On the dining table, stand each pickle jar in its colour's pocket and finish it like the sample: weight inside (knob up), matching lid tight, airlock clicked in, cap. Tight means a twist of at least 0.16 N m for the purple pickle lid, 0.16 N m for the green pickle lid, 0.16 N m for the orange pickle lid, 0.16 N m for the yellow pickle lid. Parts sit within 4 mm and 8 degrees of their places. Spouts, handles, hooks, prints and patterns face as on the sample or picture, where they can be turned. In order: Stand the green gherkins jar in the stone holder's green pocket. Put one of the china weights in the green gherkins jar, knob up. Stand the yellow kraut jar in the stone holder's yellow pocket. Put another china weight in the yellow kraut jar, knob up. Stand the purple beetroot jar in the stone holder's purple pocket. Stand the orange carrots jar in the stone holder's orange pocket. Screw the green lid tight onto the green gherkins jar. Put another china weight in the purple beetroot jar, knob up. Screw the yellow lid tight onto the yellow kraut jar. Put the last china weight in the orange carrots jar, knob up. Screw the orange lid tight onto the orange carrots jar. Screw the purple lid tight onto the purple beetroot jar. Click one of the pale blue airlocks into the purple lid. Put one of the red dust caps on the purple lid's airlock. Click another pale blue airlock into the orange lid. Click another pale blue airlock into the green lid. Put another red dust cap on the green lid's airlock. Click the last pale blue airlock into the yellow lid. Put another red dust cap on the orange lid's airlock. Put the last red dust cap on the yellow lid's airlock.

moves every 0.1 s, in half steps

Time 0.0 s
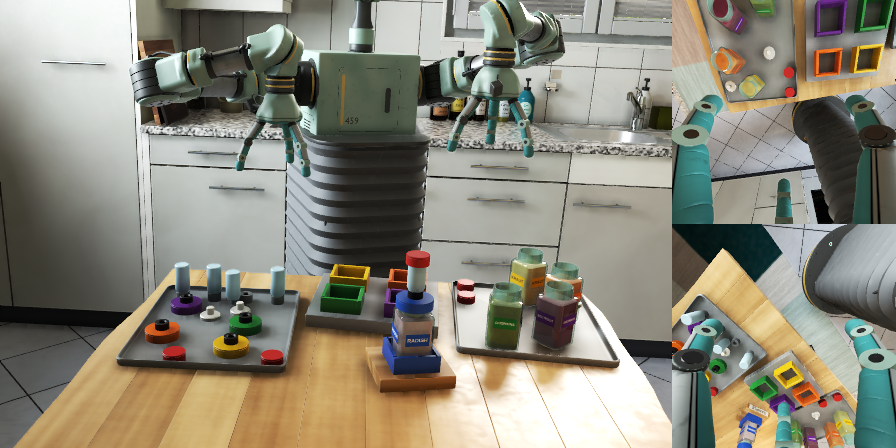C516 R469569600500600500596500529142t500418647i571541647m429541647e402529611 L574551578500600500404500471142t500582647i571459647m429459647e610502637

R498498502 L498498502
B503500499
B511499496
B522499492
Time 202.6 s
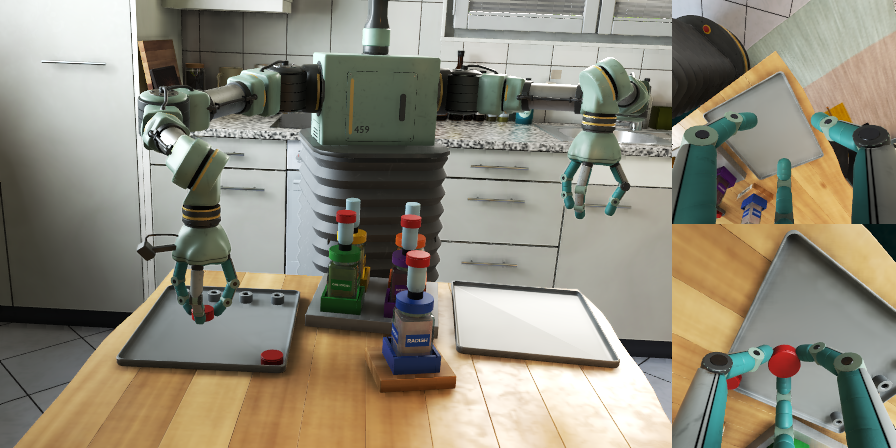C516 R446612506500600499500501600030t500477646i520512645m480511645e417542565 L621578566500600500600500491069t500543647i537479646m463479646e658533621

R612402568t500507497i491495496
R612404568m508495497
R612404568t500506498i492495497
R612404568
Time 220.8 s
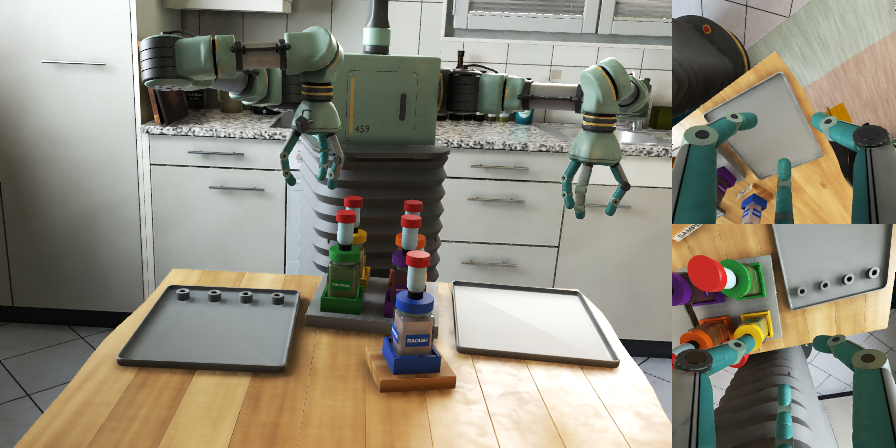C516 R486569570500600500429501571074t500455646i539522646m461523646e420519565 L621578566500600500600500491069t500543647i537479646m463479646e658532621

R384476504
R414482501
R449490499
R474496497
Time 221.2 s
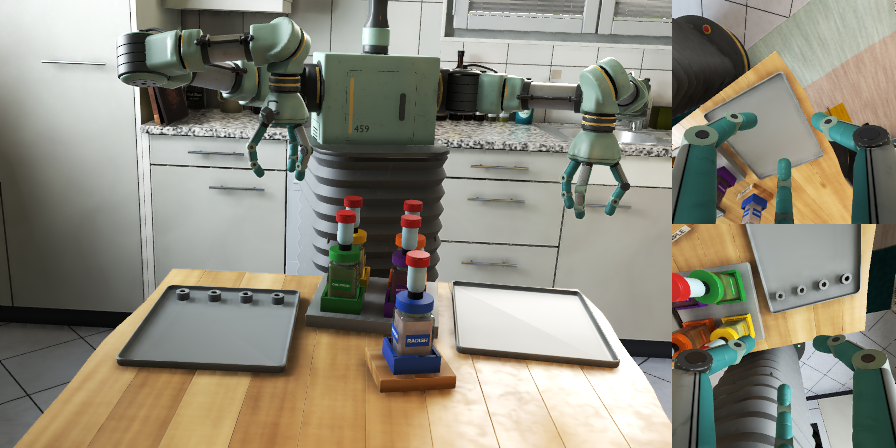C516 R473566571500600500429500571074t500455646i539522646m461523646e406518576 L621578566500600500600500491069t500543647i537479646m463479646e658532621

hold
hold
hold
hold
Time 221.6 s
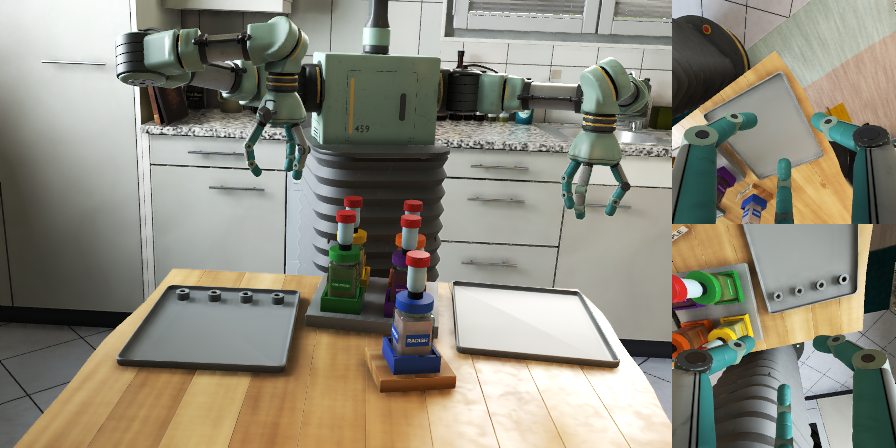C516 R472566571500600500429500571074t500455646i539522646m461523646e404518577 L621578566500600500600500491069t500543647i537479646m463479646e658532621

hold
hold
R501500496
hold
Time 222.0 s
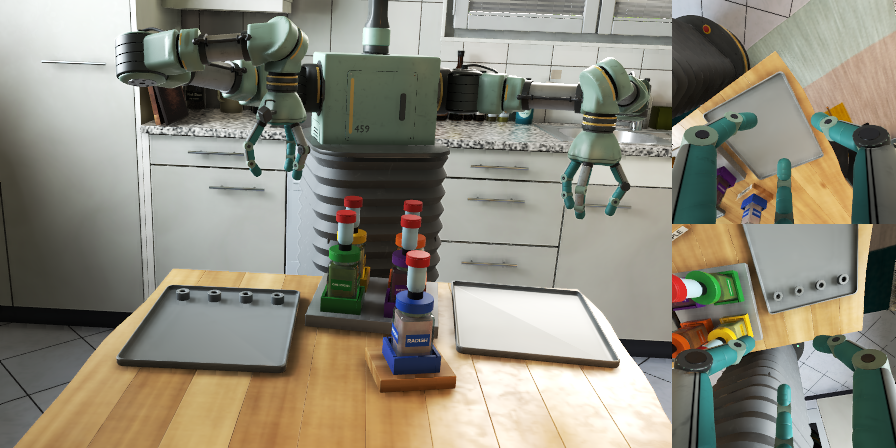C516 R472565571500600500429500571074t500455646i539522646m461523646e404518577 L621578566500600500600500491069t500543647i537479646m463479646e658532621

hold
hold
hold
hold
hold
hold
hold
hold
R500502498
done
